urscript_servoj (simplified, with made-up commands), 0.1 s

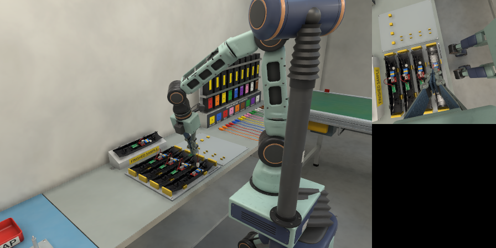R joints -26 1 -1 127 -22 60 125, 348 48 938, 5 -34 -94, -100 -6 -3, 0. Torso joints 255. Base. Camera -306 800 1448, 63 -68 -37, -74 -67 -3
servoj([-0.4596, 0.0149, -0.0211, 2.2180, -0.3859, 1.0495, 2.1757])
rq_move(255)
set_torso([0.255])
set_base([0.000, 0.000, 0.0000])

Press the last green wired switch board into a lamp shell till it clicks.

servoj([-0.4898, 0.0490, 0.0106, 2.1858, -0.3656, 1.0626, 2.2249])
set_base([0.000, 0.000, -0.0001])
